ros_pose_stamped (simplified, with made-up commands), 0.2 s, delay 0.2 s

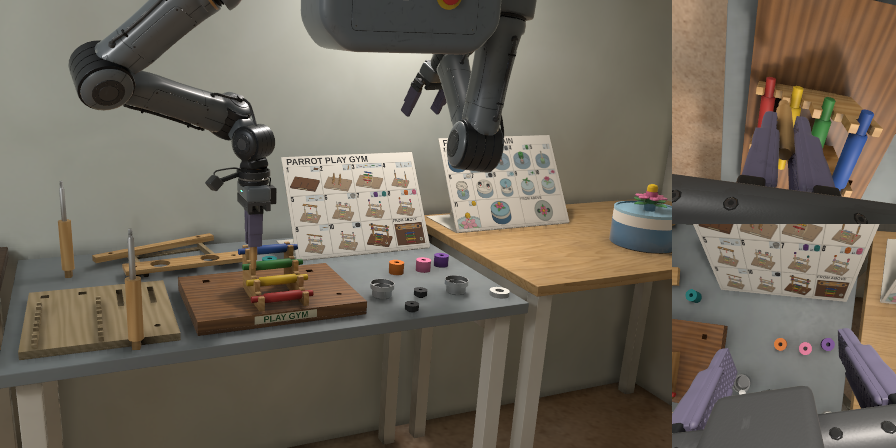R 408 -257 435, 47 17 -87, 34 -94 0, 94. L 201 214 185, 1 0 -100, 100 5 1, 15. Base. Camera -1145 481 615, 91 -30 -28, -31 -95 3
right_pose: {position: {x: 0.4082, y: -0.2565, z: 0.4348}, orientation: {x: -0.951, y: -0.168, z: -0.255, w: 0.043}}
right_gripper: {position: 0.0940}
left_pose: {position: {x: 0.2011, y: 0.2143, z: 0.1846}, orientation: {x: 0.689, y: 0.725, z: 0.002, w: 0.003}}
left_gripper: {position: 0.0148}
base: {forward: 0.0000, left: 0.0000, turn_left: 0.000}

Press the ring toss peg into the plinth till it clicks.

right_pose: {position: {x: 0.4085, y: -0.2567, z: 0.4349}, orientation: {x: -0.951, y: -0.168, z: -0.255, w: 0.044}}
left_pose: {position: {x: 0.2096, y: 0.1185, z: 0.1994}, orientation: {x: 0.689, y: 0.725, z: 0.003, w: 0.000}}
left_gripper: {position: 0.0000}
base: {forward: 0.0000, left: -0.0001, turn_left: 0.000}
